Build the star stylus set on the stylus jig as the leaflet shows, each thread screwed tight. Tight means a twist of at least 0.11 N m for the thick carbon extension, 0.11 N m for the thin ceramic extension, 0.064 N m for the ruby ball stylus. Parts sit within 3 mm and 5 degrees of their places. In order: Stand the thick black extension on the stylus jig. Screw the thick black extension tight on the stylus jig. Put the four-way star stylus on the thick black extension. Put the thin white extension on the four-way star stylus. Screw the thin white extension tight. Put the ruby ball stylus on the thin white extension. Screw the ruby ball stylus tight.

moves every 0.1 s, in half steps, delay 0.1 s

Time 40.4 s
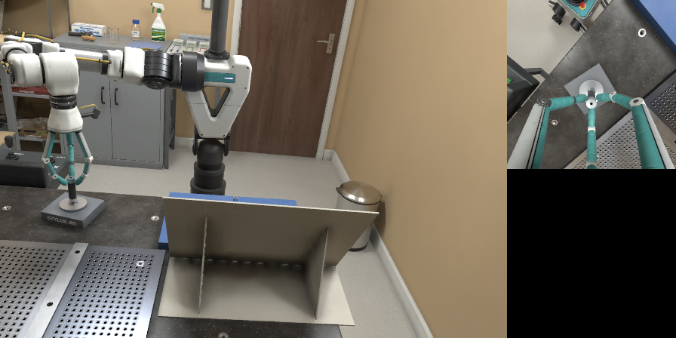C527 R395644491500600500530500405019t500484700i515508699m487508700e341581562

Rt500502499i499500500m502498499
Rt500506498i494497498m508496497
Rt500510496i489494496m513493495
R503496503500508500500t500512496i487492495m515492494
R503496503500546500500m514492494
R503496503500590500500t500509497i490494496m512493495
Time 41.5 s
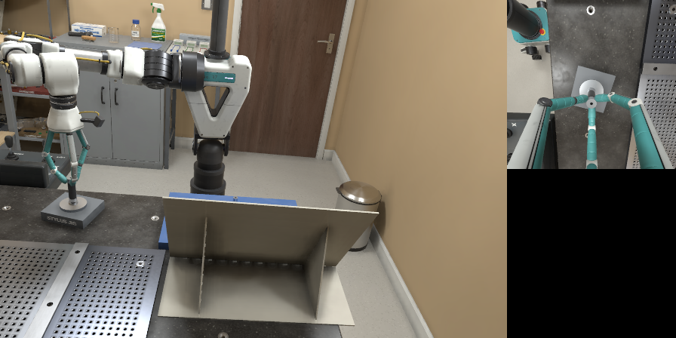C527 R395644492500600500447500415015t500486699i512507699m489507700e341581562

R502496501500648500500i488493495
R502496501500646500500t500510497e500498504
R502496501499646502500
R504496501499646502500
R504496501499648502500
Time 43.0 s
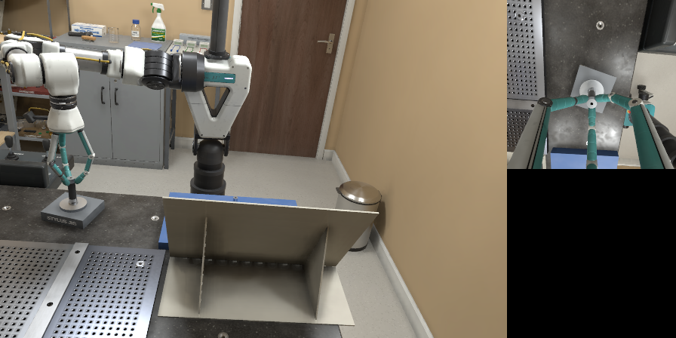C527 R395644491500600500548500588014t500487699i512507699m489507700e341580562

R501496503500648500500e499502504
R501496503500646500500
R503496503500646500500
R503496503500646500500i487494495m513489494
R501496503500648500500e501496503
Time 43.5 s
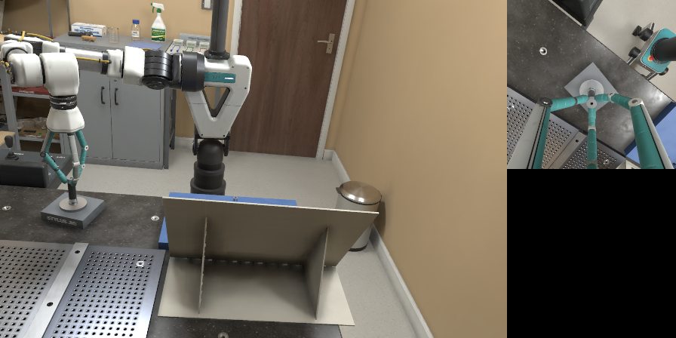C527 R395644491500600500600500505014t500486699i512507699m489507699e341581562

R501496503500640500500t500507498i490496497m510492496
R501496503500606500500t500503499i497498499m504498499
R503496503500558500500t500499500i501500500m500501500
R503496503500484500500t500499500i501500500m499501500
R503496503500422500500t500498500i501501500m498500500
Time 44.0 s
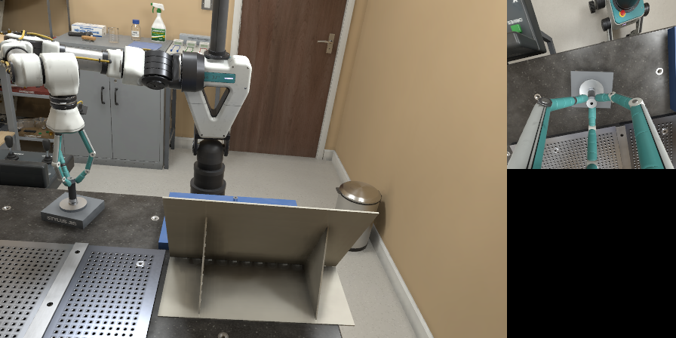C527 R395644491500600500577500436017t500485699i514507699m488509700e341580562

R501498503500380500500t500498500i502501500m498501500
R501498503500362500500t500496500i504503500m495503500
R502498501500356500500t500496500i503502500m496502500e499502504
R502498501500354500500
R504496501499354502500
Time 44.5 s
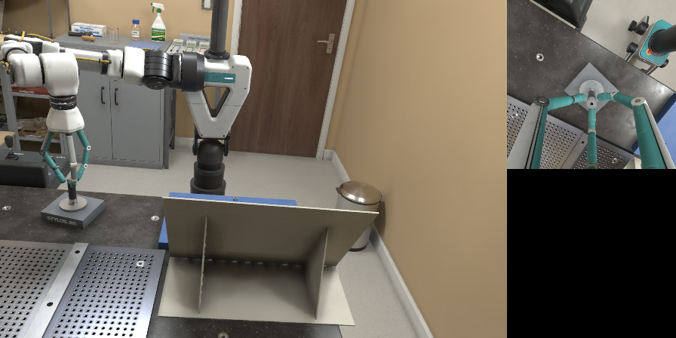C527 R395644491500600500599500514027t500480699i517510699m483511700e341581562

R503498503499354502500
R501498503500352500500e498502506
R501498503500352500500i501501500
R501496503500352500500
R503496503500354500500
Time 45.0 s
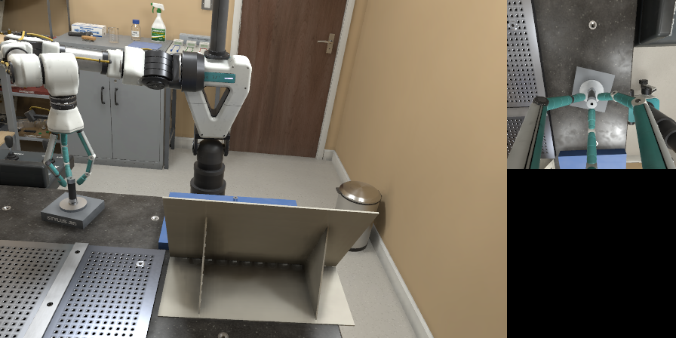C527 R395644491500600500539500592028t500479699i518510699m483511700e341580562

R503496503500354500500
R501498503500354500500e499504504
R501498503500354500500
R501498503500352500500
R502496501500352500500
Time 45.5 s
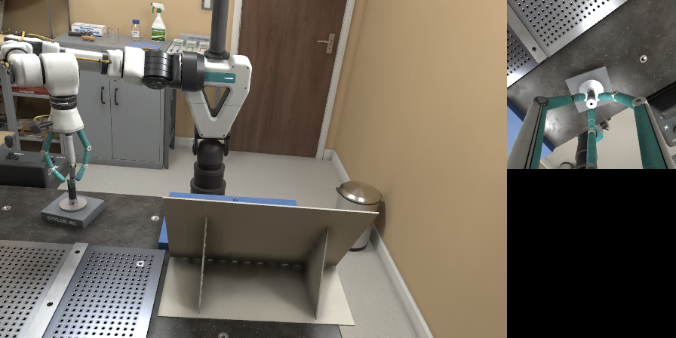C527 R395644492500600500442500581029t500479699i518511699m483511700e341581561

R502496501500352500500e498502506
R501496503500354500500
R503496503500354500500
R503498503500354500500
R503498503500354500500e497502507
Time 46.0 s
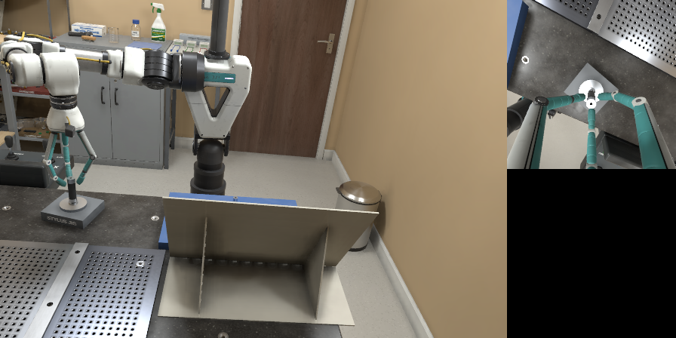C527 R395644491500600500400500502029t500479699i518511699m483511700e341581561

R501498503500352500500
R501496503500352500500
R501498503500352500500
R502498501500354500500
R504498501500354500500e501498503
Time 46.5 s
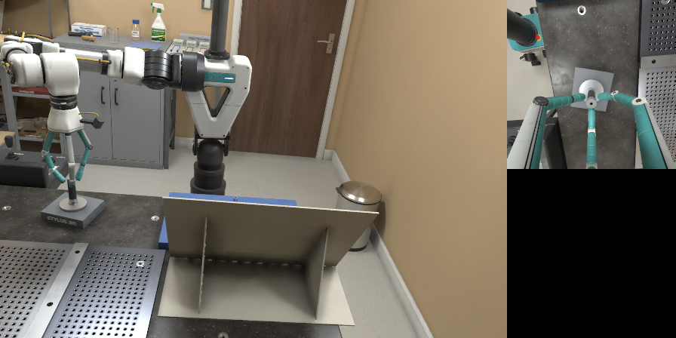C527 R395644492500600500456500410029t500479699i518511699m483511700e341581561

R503496503500360500500t500503500i498499500m503498499
R503496503500394500500t500505500i493496500m505497499
R501496503500436500500t500505500i496498500m505497500
R501498503500470500500t500505500i496498500m504497500
Rt500501500m501499500
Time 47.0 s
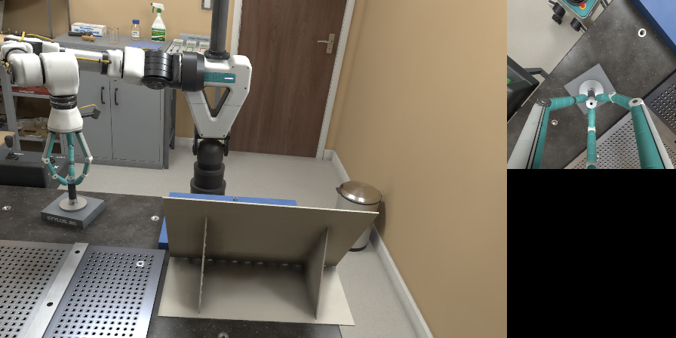C527 R395644492500600500530500405018t500484700i514508699m487508700e341581562

Rt500505498i494496498m506497497
Rt500509497i489493496m511494496
Rt500507498i491495497m509495497
Rt500506498m508495497
R502496501500526500500
R502498501500568500500
R502498501500608500500
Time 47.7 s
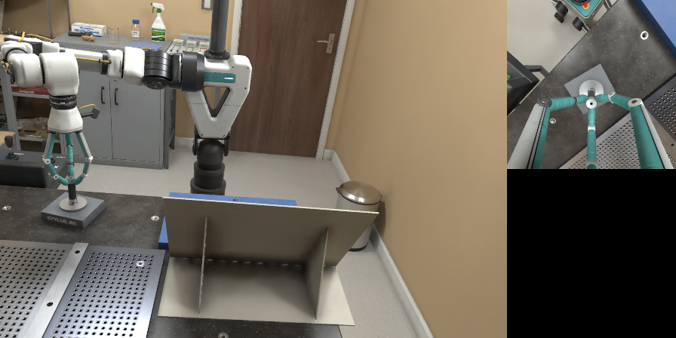C527 R395644492500600500532500405015t500486699i512507699m488507699e341581562

R503498503500632500500
R503496503500642500500e501498503
R503498503500646500500t500508497i491496496m509494496
R503496503500648500500t500509497i489495496m510493496
R501498503500648500500t500510497i488494495m512492495
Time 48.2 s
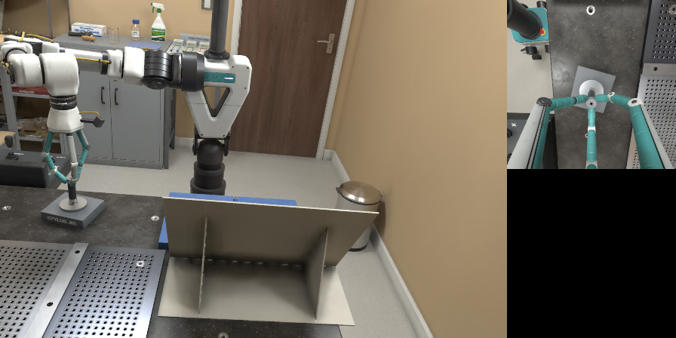C527 R395644492500600500448500415015t500486699i512507699m488507699e341581561

R502496501500648500500t500509497
R502496501500646500500e501498503
R502496501499646502500
R501496503499646502500
R503496503499648502500
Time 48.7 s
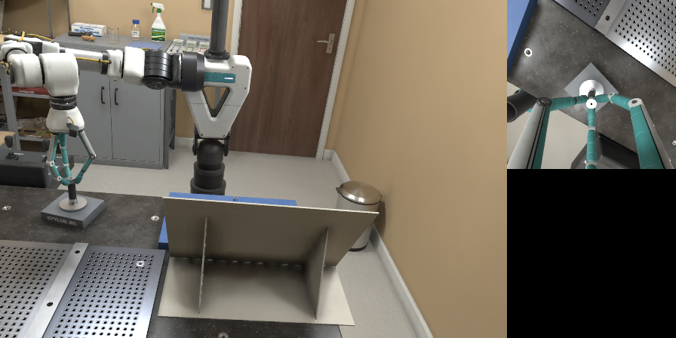C527 R395644491500600500400500501015t500486699i512507699m488507699e341581561

R501496503498648499500
R501496503498648499500e500498506
R501496503500646500500
R504496501500646500500
R504498501500646500500
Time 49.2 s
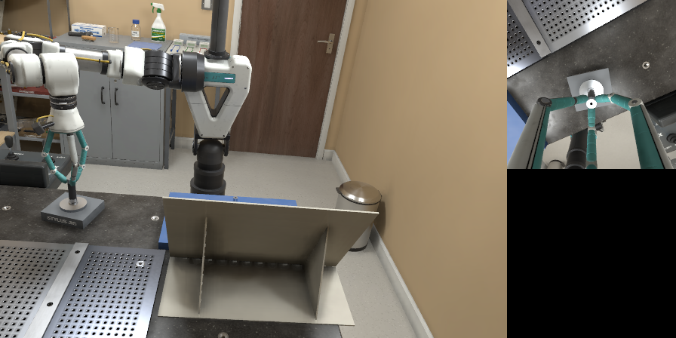C527 R395644492500600500449500586015t500486699i512507699m488507699e341580562

R502498501500648500500
R501496503500648500500
R501496503500648500500
R501496503500648500500e500498504
R504496501500646500500
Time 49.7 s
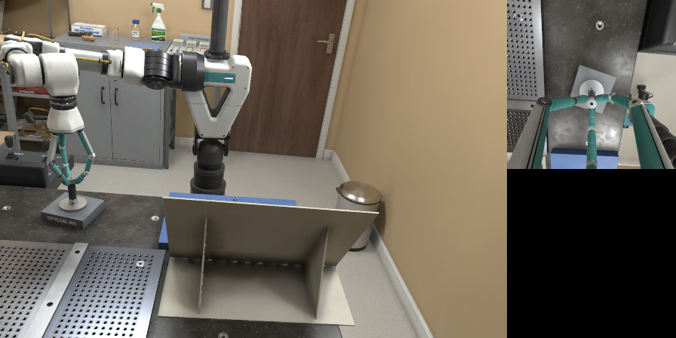C527 R395644492500600500539500592015t500486698i512507699m488508699e341581562

R504496501500646500500
R503498503500646500500
R501496503500648500500
R501496503500648500500e502498501
R502496501500648500500
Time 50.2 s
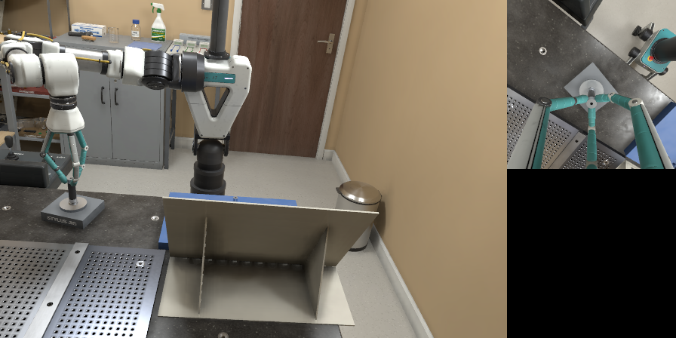C527 R395644492500600500600500505015t500486698i512507699m489507699e341581562

R504496501500624500500t500504499i493497498m506496498
R501498503500584500500t500501500i499500500m500500501
R501498503500520500500t500499500i501501500m499501500
R501498503500452500500t500499500i501501500m499501500
R503498503500398500500t500498499i502501499m498501499
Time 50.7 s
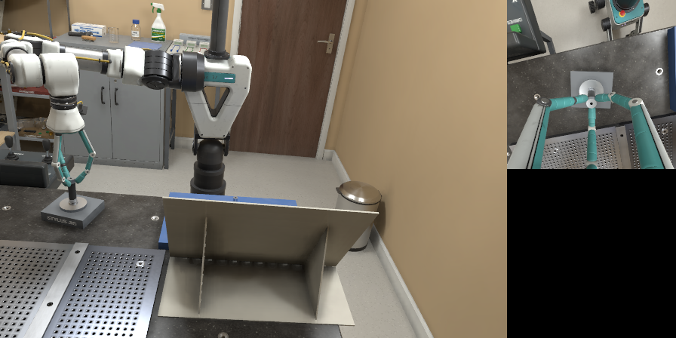C527 R395644491500600500577500436017t500485699i514507699m488508700e341580562

R503498503500370500500t500497500i502501500m498501500e501498503
R503496503499358502500i502501500m498501500
R502496501499354502500i502501500m497501500
R501496503499354502500t500498500i502501500m497501500
R501498503500354500500i502501501
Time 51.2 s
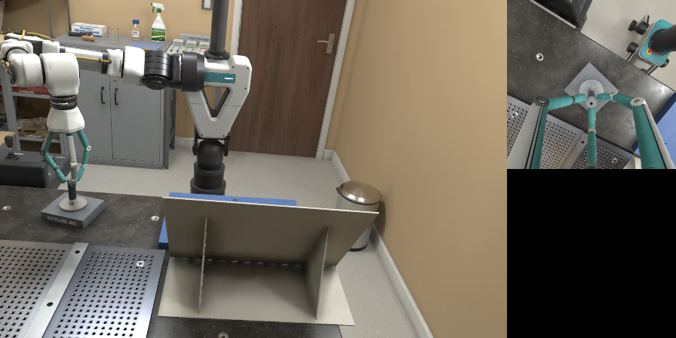C527 R395644491500600500600500504023t500482699i516509699m485509699e341580562

R501498503500354500500t500498501m498501501
R501498503500352500500
R502496501500352500500e499502504
R504496501500352500500
R504496501500354500500
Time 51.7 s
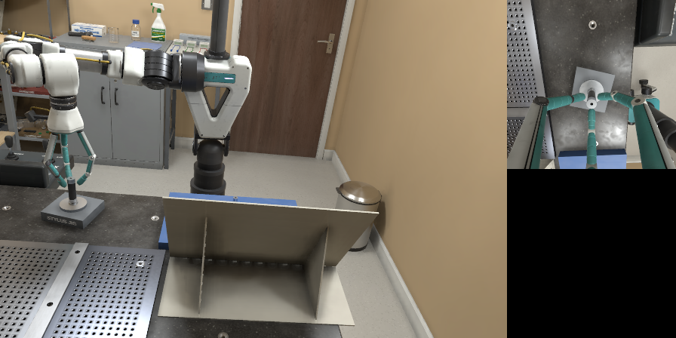C527 R395644492500600500548500587029t500479700i518510700m482511700e341581562

R503498503500354500500
R501498503500354500500e499502504
R501498503500354500500
R501496503500352500500
R501498503500352500500
